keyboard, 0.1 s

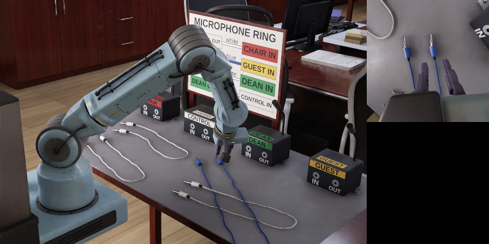R 125 753 1567, -11 89 44, 97 0 25, 26. Base. Camera 814, 1 39 92, 100 -1 0

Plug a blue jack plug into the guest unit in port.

> f2 w1
